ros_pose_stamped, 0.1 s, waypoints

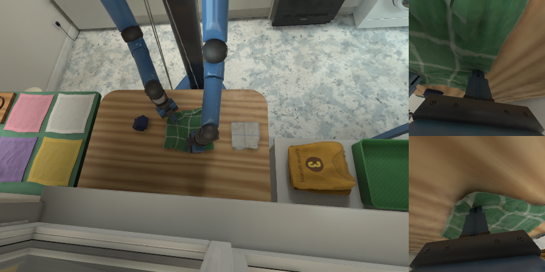R 446 -14 155, 25 20 -95, -64 77 -1, 4. L 595 77 157, 9 -52 -85, 98 18 0, 4. Base. Camera 812 276 1028, -31 -14 -94, -8 99 -12
right_pose: {position: {x: 0.4461, y: -0.0135, z: 0.1554}, orientation: {x: -0.336, y: 0.928, z: 0.053, w: 0.155}}
right_gripper: {position: 0.0038}
left_pose: {position: {x: 0.5945, y: 0.0772, z: 0.1566}, orientation: {x: 0.616, y: 0.737, z: -0.179, w: 0.211}}
left_gripper: {position: 0.0039}
base: {forward: 0.0000, left: 0.0000, turn_left: 0.000}

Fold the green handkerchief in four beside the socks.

right_pose: {position: {x: 0.4372, y: -0.0199, z: 0.1532}, orientation: {x: -0.336, y: 0.928, z: 0.053, w: 0.153}}
right_gripper: {position: 0.0069}
left_pose: {position: {x: 0.5945, y: 0.0778, z: 0.1542}, orientation: {x: 0.616, y: 0.738, z: -0.177, w: 0.210}}
left_gripper: {position: 0.0070}
base: {forward: -0.0003, left: -0.0002, turn_left: 0.000}
